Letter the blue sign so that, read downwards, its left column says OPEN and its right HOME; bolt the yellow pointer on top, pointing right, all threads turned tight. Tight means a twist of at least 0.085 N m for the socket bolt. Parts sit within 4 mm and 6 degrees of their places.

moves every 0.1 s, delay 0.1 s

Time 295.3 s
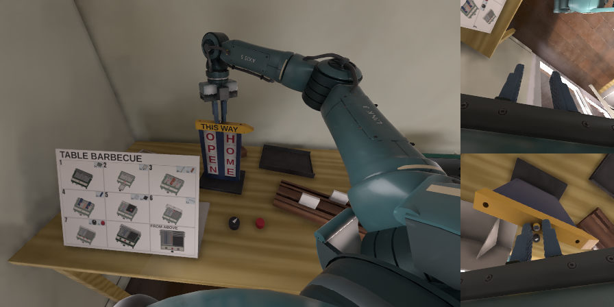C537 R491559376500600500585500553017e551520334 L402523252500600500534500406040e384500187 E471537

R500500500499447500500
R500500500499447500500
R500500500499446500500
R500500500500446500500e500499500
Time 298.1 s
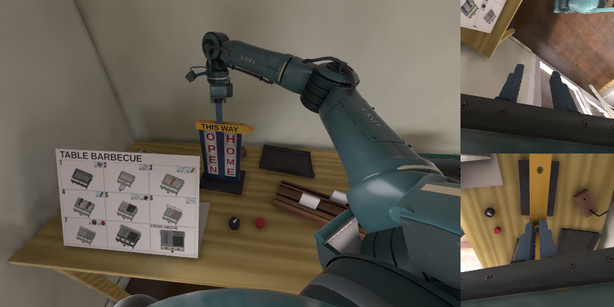C537 R491559376499600499504501600008e551521335 L402523252500600500534500406040e384500187 E471537

R503500499501519499500
R503500499501517499500
R503500499501518499500
R503500499501520499500
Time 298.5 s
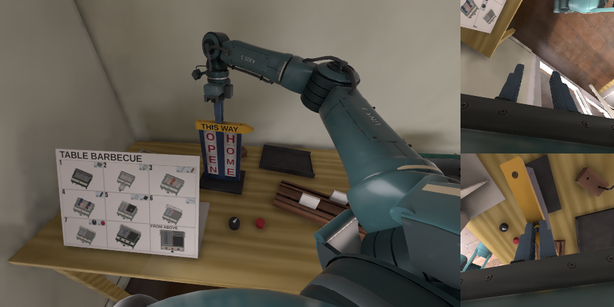C537 R491559376499600500537501593008e551521335 L402523252500600500534500406040e384500187 E471537

R503500498501532498500
R503500498501546498500
R503500498500552499500
R503500498500553499500e501493498
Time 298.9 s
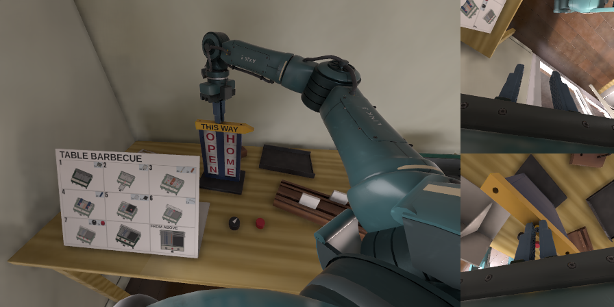C537 R491559377499600500576501565008e551520334 L402523252500600500534500406040e384500187 E471537

R503500498500553498500
R502500497500553499500
R502500497500553499500
R502500497500554499500
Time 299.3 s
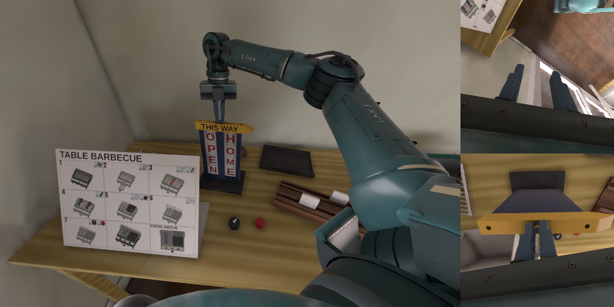C537 R491559377499600501600501490008e551518334 L402523252500600500534500406040e384500187 E471537

R501500497500554499500
R501500497500553499500
R501500498500553499500
R500500498500553499500
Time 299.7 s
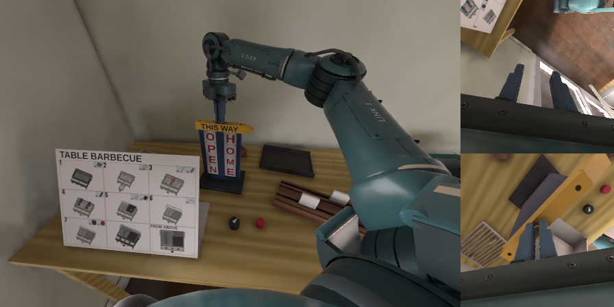C537 R491559377499600501561501421008e551517334 L402523252500600500534500406040e384500187 E471537

R500500498500553499500
R500500498500549499500
R500500499500531499500
hold
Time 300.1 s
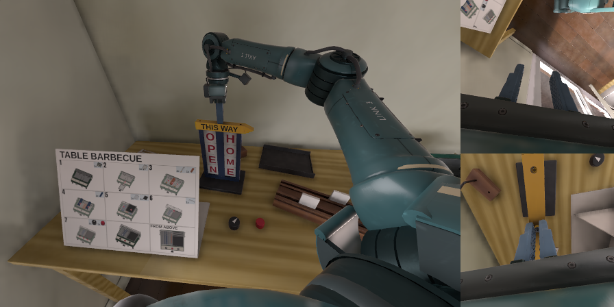C537 R491559376500600500488500401008e551516333 L402523252500600500534500406040e384500187 E471537

R500500499500502500500
hold
hold
R500500499500477500510e499498500
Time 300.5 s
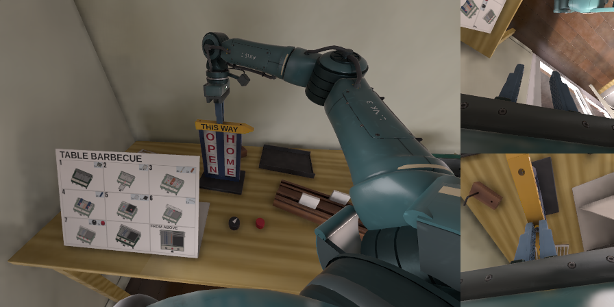C537 R491559376500600500478500403008e551516333 L402523252500600500534500406040e384500187 E471537

R500500499500454500508
R500500499499446500500
R500500499499446499500
R500500499499446499500
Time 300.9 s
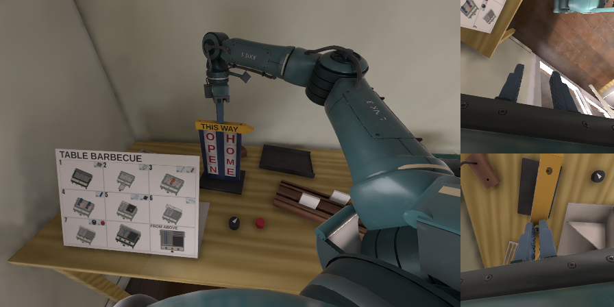C537 R491559376500600500530500405008e551516333 L402523252500600500534500406040e384500187 E471537

R500500498499445499500
R500500499499445500500
R500500500499446500500
R500500501499447500500
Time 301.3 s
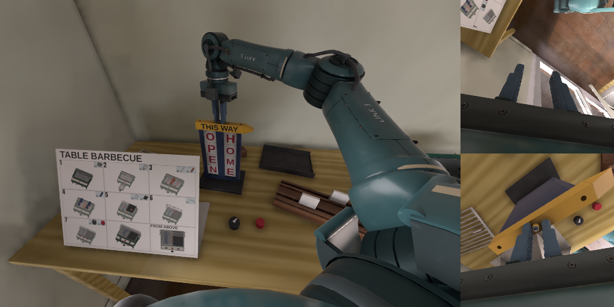C537 R491559376500600500590500457016e551518334 L402523252500600500534500406040e384500187 E471537

R500500500500447500500
R500500500500447500500e501500500
R500500500499447500500
R500500500499446500500
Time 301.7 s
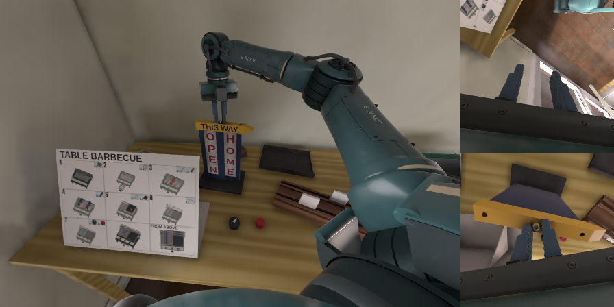C537 R491559376500600500594500535016e551519334 L402523252500600500534500406040e384500187 E471537

R500501500499446500500
R500500500499447500500
R500499500500447500500
R500499500500447500500
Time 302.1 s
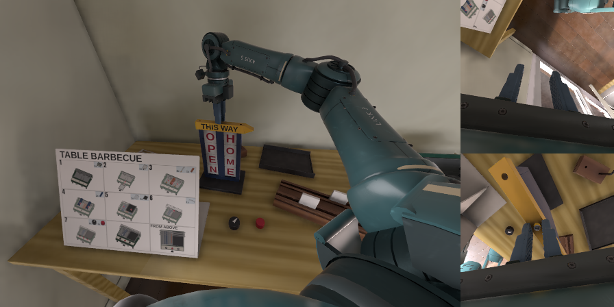C537 R491559376500600500540500592016e551521335 L402523252500600500534500406040e384500187 E471537

R500500500499447500500
R500501500499446500500
R500500500499446500500
R500500500499447500500e499499500
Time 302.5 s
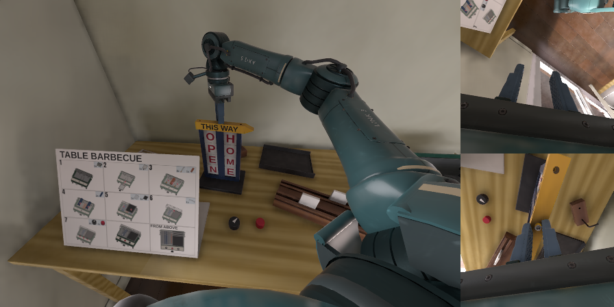C537 R491559376500600500461500592016e551522335 L402523252500600500534500406040e384500187 E471537

R500500500500447500500
R500500500500446500500
R500500500499446500500
R500500500499447500500
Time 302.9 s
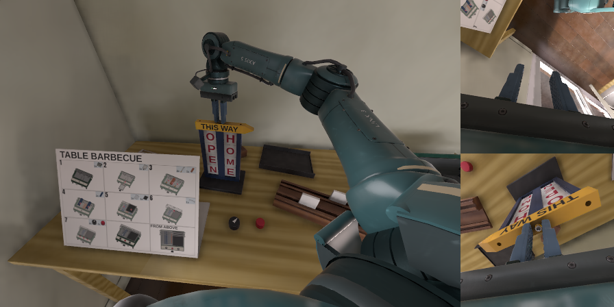C537 R491559376500600500406500535016e551523335 L402523252500600500534500406040e384500187 E471537

R500500500499447500500
R500500500500446500500
R500500500500454500484
R500500500500492500500
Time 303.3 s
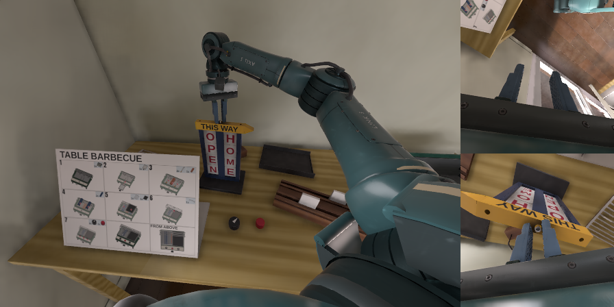C537 R491558376500600500410500457016e550524336 L402523252500600500534500406040e384500187 E471537

R500500500500531500500
R500500501500550500500e500495499
R500500501501554500500
R501500501501554500500
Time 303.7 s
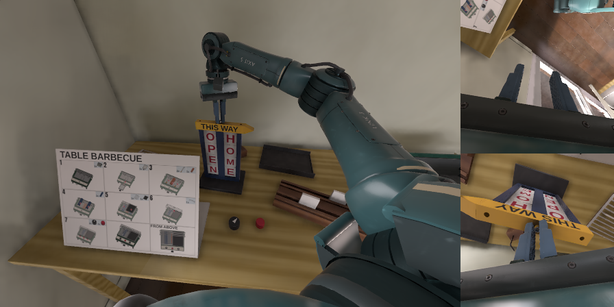C537 R491559376500600499402500481009e550523335 L402523252500600500534500406040e384500187 E471537

R501500501501554500500
R501500501501553500500
R502500501501553500500
R502500501501554499500
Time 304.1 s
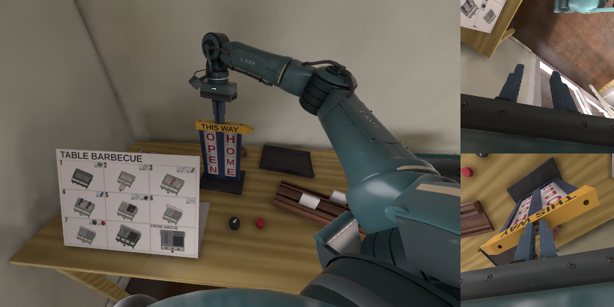C537 R491559376499600499418500557009e551523335 L402523252500600500534500406040e384501187 E471537

R502500501501554499500
R503500500501554499500e502495498
R503500500501554499500
R503500500501554499500
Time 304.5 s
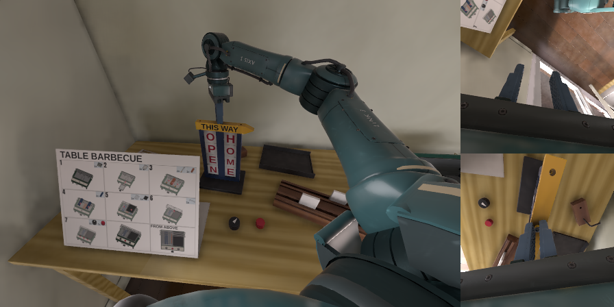C537 R491559376499600499485500599009e551522335 L402523252500600500534500406040e384500187 E471537

R503500499501553499500
R503500499501553499500
R503500498501554499500
R503500498501554498500
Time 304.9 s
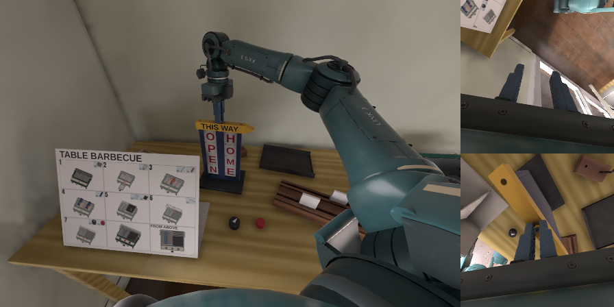C537 R491558377499600500561501579009e551521334 L402523252500600500534500406040e384500187 E471537

R503500498501553498500
R503500498500553498500e500493498
R502500498500553498500
R502500497500553498500
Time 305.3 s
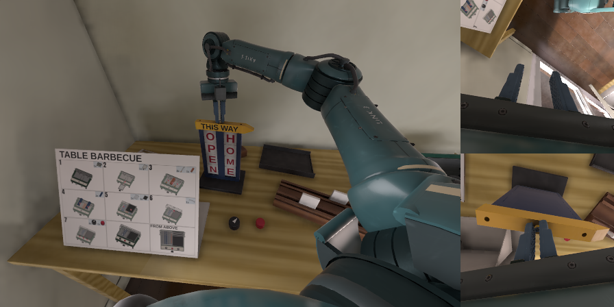C537 R491559377499600500599501510009e551519334 L402523252500600500534500406040e384500187 E471537

R502500497500553499500
R501500497500553499500
R501500497500554499500
R500500498500554499500
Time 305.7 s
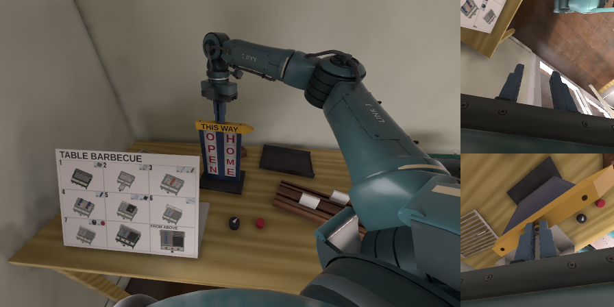C537 R491559377499600500576501435009e551518334 L402523252500600500534500406040e384500187 E471537

R500500498500553499500
R500500498500553499500
R500500498500549499500e498493498
R500500499500531499500
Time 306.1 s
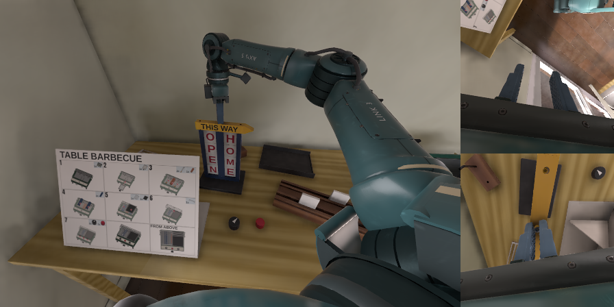C537 R491559376499600500505500400009e551517333 L402523252500600500534500406040e384500187 E471537

hold
hold
hold
hold
hold
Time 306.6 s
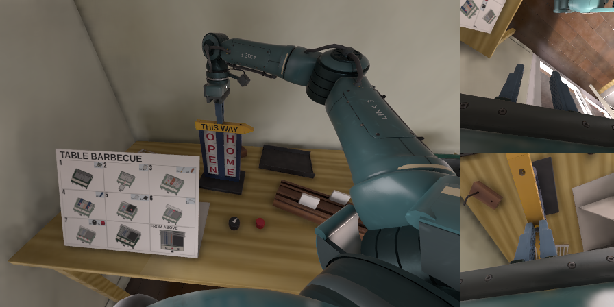C537 R491559376500600500478500402009e551516333 L402523252500600500534500406040e384501187 E471537

hold
R500501500
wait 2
R500501500500478500510
R500501500499455500508
R500500500499447499500
R500499500500446499500
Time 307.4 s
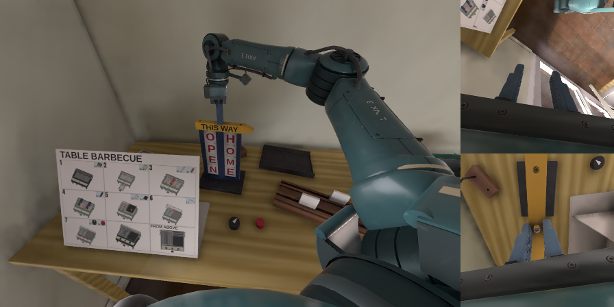C537 R491559376500600500511500401017e551517333 L402523252500600500534500406040e384501187 E471537

R500500500500446500500
R500500500499446500500
R500500500499446500500
R500500500500446500500
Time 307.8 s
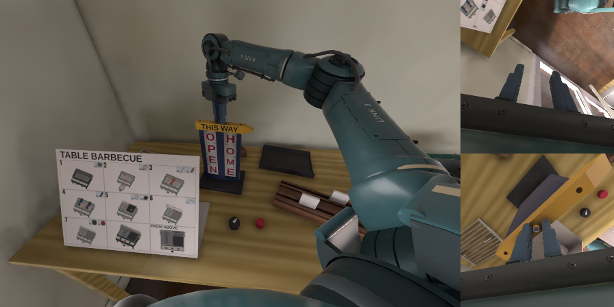C537 R491559376500600500580500440017e551518334 L402523252500600500534500406040e384501187 E471537

R500500500500446500500
R500500500499446500500
R500500500499446500500e500500500
R500500500500446500500
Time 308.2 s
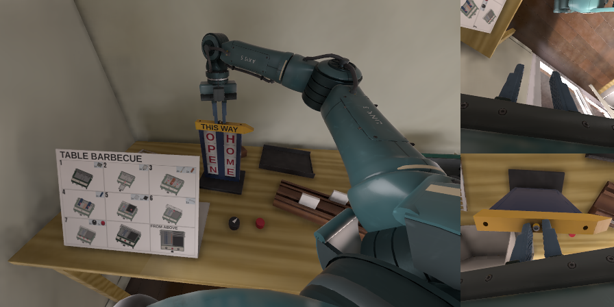C537 R491559376500600500598500517017e551520335 L402523252500600500534500406040e384501187 E471537

R500499500500446500500
R500500500499446500500
R500500500499446500500
R500500500499446500500
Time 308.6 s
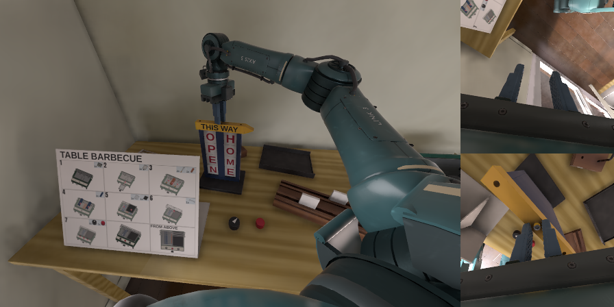C537 R491559376500600500555500584017e551521335 L402523252500600500534500406040e384501187 E471537

R500500500499446500500
R500500500500446500500
R500500500500446500500
R500500500499446500500
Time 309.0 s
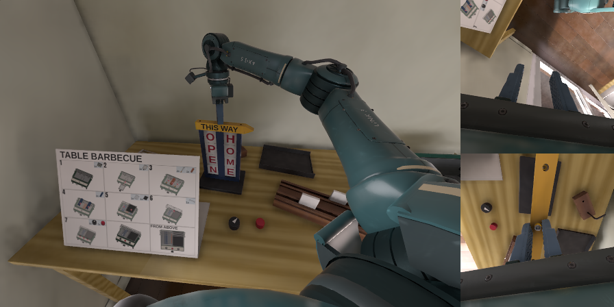C537 R491559376500600500477500597017e551522335 L402523252500600500534500406040e384501187 E471537

R500500500499446500500
R500500500499446500500e500498499
R500500500500446500500
R500500500500446500500
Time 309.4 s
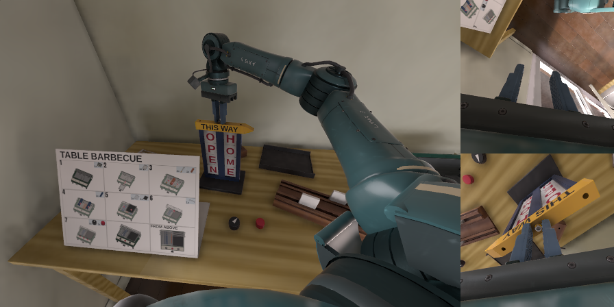C537 R491559376500600500413500550017e551523335 L402523252500600500534500406040e384501187 E471537

R500500500499446500500
R500500500499453500484
R500500500500491500500
R500500500501532500500
